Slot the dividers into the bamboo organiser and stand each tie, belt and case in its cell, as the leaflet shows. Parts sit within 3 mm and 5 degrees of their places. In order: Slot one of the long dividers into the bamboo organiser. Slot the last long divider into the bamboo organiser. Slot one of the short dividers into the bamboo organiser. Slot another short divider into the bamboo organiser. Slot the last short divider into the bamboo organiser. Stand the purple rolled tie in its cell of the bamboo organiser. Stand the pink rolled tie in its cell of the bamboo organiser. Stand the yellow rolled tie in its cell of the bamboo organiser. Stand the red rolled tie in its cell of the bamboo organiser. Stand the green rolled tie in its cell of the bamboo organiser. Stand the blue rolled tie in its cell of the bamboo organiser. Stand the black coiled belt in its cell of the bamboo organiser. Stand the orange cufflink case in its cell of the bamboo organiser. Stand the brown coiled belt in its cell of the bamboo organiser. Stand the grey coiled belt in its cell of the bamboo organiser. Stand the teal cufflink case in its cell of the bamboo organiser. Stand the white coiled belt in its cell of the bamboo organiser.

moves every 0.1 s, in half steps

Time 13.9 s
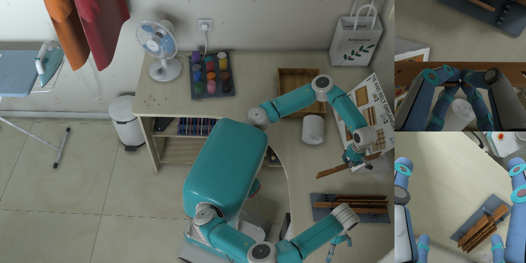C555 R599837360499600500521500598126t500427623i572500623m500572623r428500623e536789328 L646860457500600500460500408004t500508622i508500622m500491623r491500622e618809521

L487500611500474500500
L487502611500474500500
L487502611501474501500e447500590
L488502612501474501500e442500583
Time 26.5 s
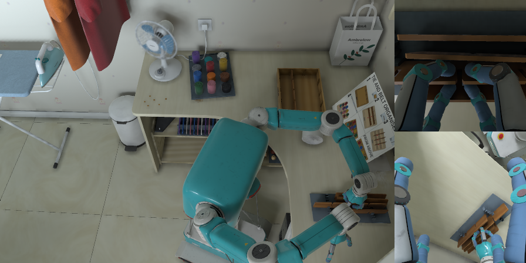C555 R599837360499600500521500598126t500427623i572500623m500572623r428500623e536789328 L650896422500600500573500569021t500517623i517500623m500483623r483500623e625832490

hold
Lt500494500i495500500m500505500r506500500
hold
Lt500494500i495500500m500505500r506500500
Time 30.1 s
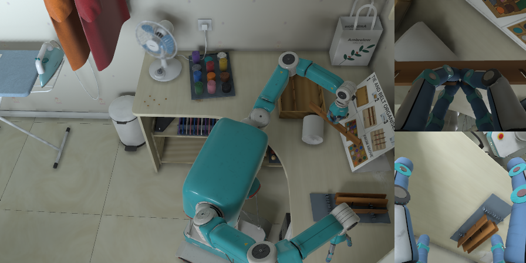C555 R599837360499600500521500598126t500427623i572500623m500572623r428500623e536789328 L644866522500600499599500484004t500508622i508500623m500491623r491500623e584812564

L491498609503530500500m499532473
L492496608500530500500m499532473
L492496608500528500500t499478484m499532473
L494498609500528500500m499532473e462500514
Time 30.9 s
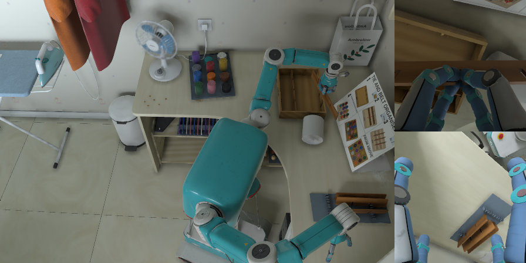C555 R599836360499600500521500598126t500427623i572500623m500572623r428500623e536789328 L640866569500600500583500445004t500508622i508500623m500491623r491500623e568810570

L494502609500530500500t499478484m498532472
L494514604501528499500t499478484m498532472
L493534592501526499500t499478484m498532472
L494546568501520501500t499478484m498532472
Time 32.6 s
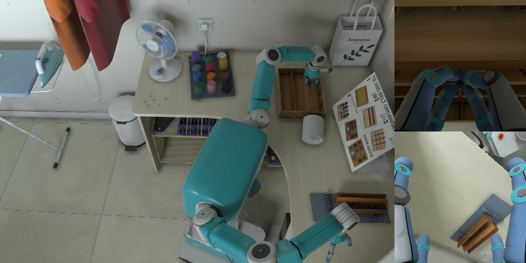C555 R599837360499600500521500598126t500427623i572500623m500572623r428500623e536789328 L628883596499600500566500425004t500508622i508500623m500491623r491500623e562810572

L497530500t499478484m498532472
L500536500t499478484m498532472
L500540500t499478484m498532472
L500538500t499478484m498532472
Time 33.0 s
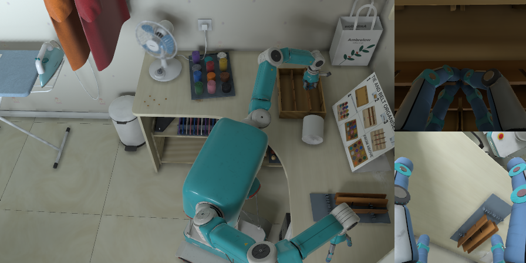C555 R599837360499600500521500598126t500427623i572500623m500572623r428500623e536789328 L628890596499600500566500425004t500508622i508500623m500491622r491500623e565811571

L499528501t499478484m498532472
L497516500t499478484m498532472
Lt499478484m498532472
Lt499478484m498532472
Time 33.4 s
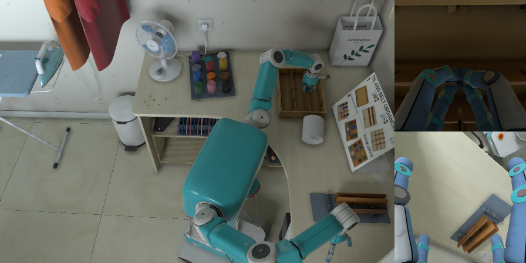C555 R599836360499600500521500598126t500427623i572500623m500572623r428500623e536789328 L628895596499600500566500425004t500508623i508500623m500491622r491500623e567812571

L500500500t499478485m497532472
Lt499478485m497532472
Lt499478485m497532472
Lt499488493i482500488m498519488r519500488
Lt500500499i499500500m500501500r501500500
Lt500501500i501500500m500499500r499500500
Lt500502500i503500500m500497500r498500500
Lt500503499i503500499m500497499r497500499
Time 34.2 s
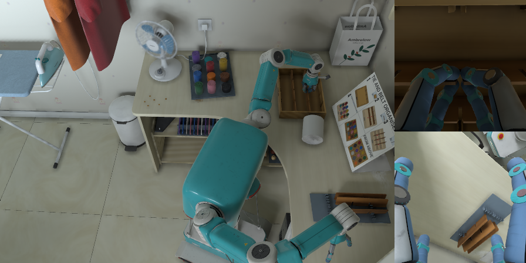C555 R599837360499600500521500598126t500427623i572500623m500572623r428500623e536789328 L628895596499600500566500425009t500510623i511500623m500488623r489500624e567812571

Lt500506499i506500499m500494499r494500499
Lt500506500i506500500m500494500r494500499
Lm500496501
L500482500i502500501m500499501r498500501
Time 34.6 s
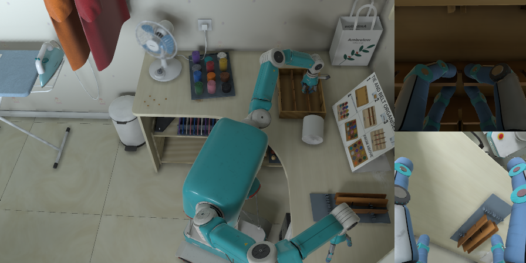C555 R599837360499600500521500598126t500427623i572500623m500572623r428500623e536789328 L628896596499600500566501425020t500517623i516500623m500483623r483500622e567812571

L500458500r500500501
L500434492499498499500
L502416474500494500500
L508416450500488500500
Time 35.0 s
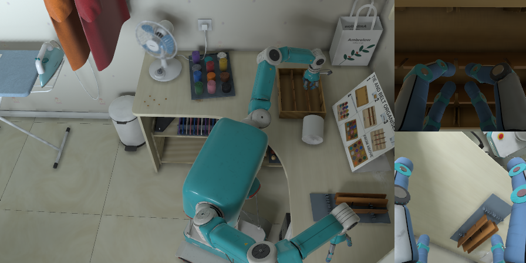C555 R599836360499600500521500598126t500427623i572500623m500572623r428500623e536789328 L628883593499600499568500426021t500517623i517500623m500483623r483500623e562809571

L514432426500480500500e482496502
L517456409500476500500
L518476399500474500500
L518492396500472500500
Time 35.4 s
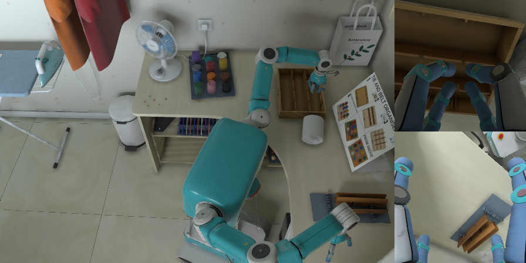C555 R599836360499600500521500598126t500427623i572500623m500572623r428500623e536789328 L632873575500600500579500438021t500517623i517500623m500483623r483500623e560808571

L517498393500470500500
L516500395500470500500
L516500395500472500500
L519500395499472499500
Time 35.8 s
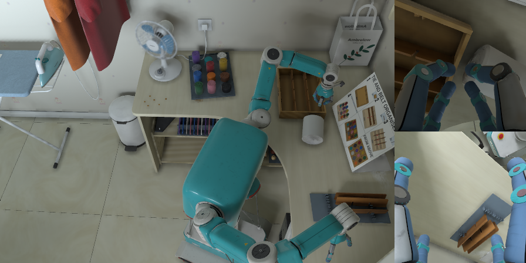C555 R599836360499600500521500598126t500427623i572500623m500572623r428500623e536789328 L635873555499600500589500454021t500517623i517500623m500483623r483500623e567809570

L519500395499472499500
L519498395500472500500
L518498396500472500500
L516500395499470499500
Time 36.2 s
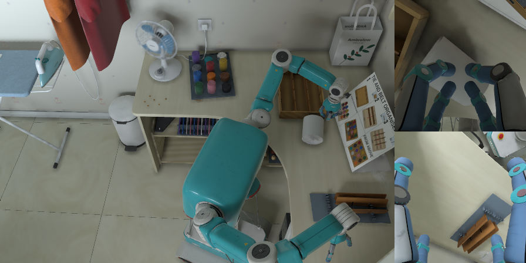C555 R599836360499600500521500598126t500427623i572500623m500572623r428500623e536789328 L640874532500600500596500473021t500517623i517500623m500483623r483500623e579812567

L518500396499470499500
L519498395500472500500
L519498395500472500500e573516454
L519500395499470499500e572510444
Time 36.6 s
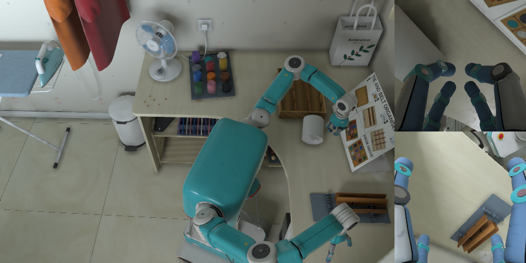C555 R599836360499600500521500598126t500427623i572500623m500572623r428500623e536789328 L645874506500600500600500496021t500517623i517500623m500483623r483500623e594816559

L518498396499470499500e569510438
L518498396500472500500e567516434
L518498396500472500500
L518500396500472500500
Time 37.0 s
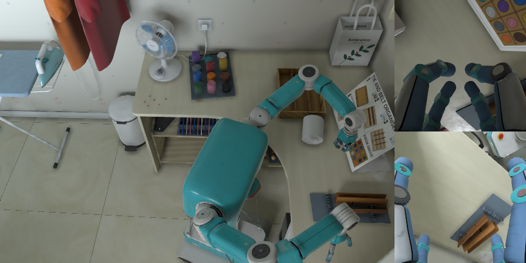C555 R599836360499600500521500598126t500427623i572500623m500572623r428500623e536789328 L649874484500600500599500517021t500517623i517500623m500483623r483500623e609819544

L518500396499472499500
L517498393500472497500
L519498395501472499500
L518500396500472500500
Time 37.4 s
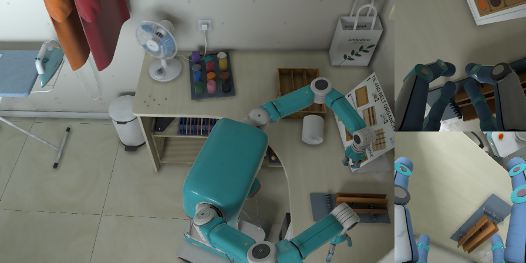C555 R599837360499600500521500598126t500427623i572500623m500572623r428500623e536789328 L653875461500600500593500537021t500517623i517500623m500483623r483500623e620821525

L518500396499472499500
L519498395499472499500
L519498395499472499500
L518502396500472500500
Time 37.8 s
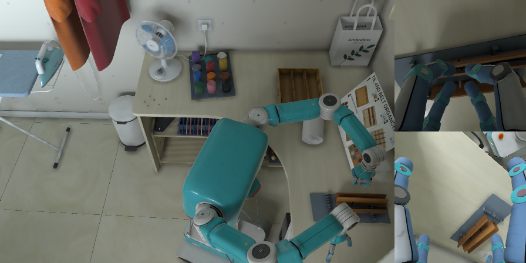C555 R599837360499600500521500598126t500427623i572500623m500572623r428500623e536789328 L658875438500600500583500556021t500517623i517500623m500483623r483500623e624823503

L516508400500474500500
L513514416499478499500
L509522446500486497500
L505520474500492497500
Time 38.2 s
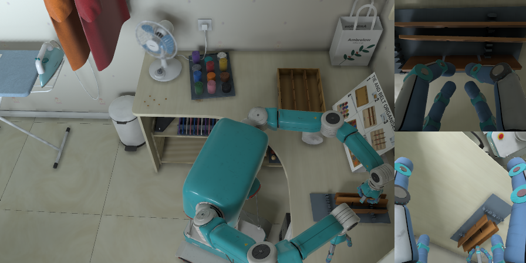C555 R599837360499600500521500598126t500427623i572500623m500572623r428500623e536789328 L661879420500600500573500568021t500517623i517500623m500483623r483500623e623826483

hold
hold
L499498501
hold
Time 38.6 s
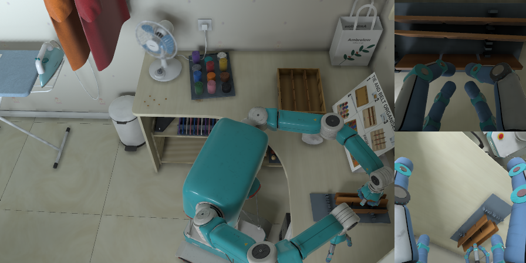C555 R599836360499600500521500598126t500427623i572500623m500572623r428500623e536789328 L661880419500600500572500569021t500517623i517500623m500483623r483500623e623827481

L498506496
L497518483
L496532477500502500500
L496540477
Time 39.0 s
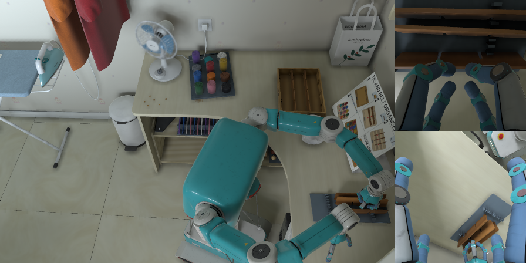C555 R599837360499600500521500598126t500427623i572500623m500572623r428500623e536789328 L661885416500600500573500569021t500517623i517500623m500483623r483500623e622830478

L497540486
L497538494
L499534499
L499530499
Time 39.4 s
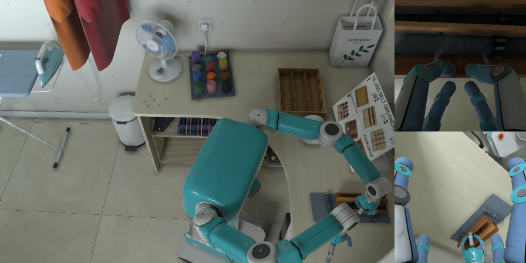C555 R599837360499600500521500598126t500427623i572500623m500572623r428500623e536789328 L661894414500600500573500569021t500517623i517500623m500483623r483500623e622834476

L497520500
hold
L500498503
hold
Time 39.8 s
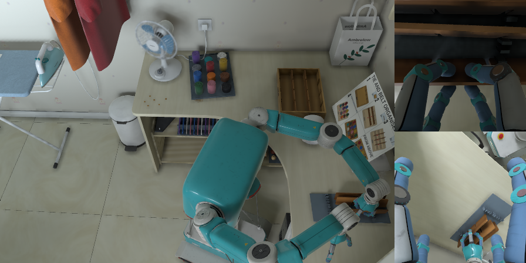C555 R599837360499600500521500598126t500427623i572500623m500572623r428500623e536789328 L661897414500600500573500569021t500517623i517500623m500483623r483500623e622836476

hold
Lt500496500i495500500m500505500r506500500
hold
Lt500495500i495500500m500506500r506500500
Lt500495500i494500499m500506499r506500499
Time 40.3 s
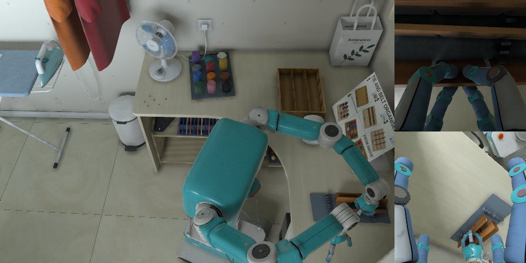C555 R599837360499600500521500598126t500427623i572500623m500572623r428500623e536789328 L661897415500600500573500569012t500513623i513500624m500488624r489500624e622836476

Lt500497500i494500499m500506499r506500499
Lt500499499i498500499m500502499r502500499
Lt500490494i485500491m500514491r515500491
Lt500481487i473500480m500526481r526500480
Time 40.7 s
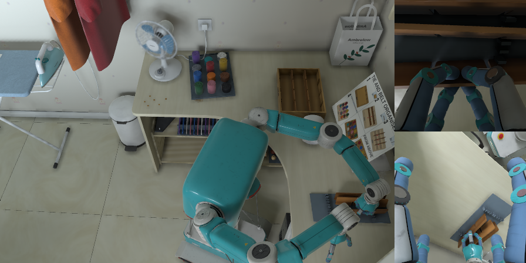C555 R599837360499600500521500598126t500427623i572500623m500572623r428500623e536789328 L661897415500600500573500569007t500511622i510500623m500491622r492500623e622836476

Lr526500481
Lt500484490i477500484m500523484r523500484
L497484500
L497464500
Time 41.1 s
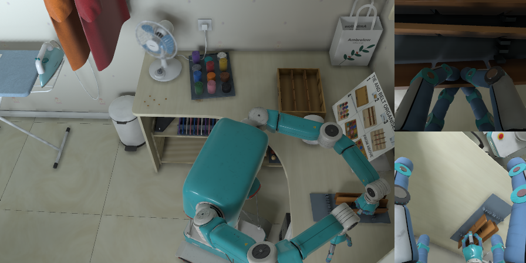C555 R599837360499600500521500598126t500427623i572500623m500572623r428500623e536789328 L661895415500600500573500569005t500510622i510500622m500492622r492500622e622836476

L499444499
L497438500
L497428509
L497414521
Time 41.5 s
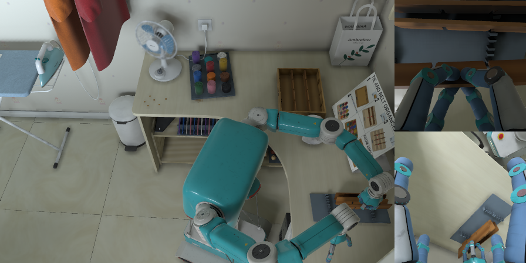C555 R599837360499600500521500598126t500427623i572500623m500572623r428500623e536789328 L660881416500600500573500569005t500510622i510500622m500492622r492500622e622829477

L492412544
L483424571
L481448594
L478468605t500484490i475500482m500524483r524500483e504474613
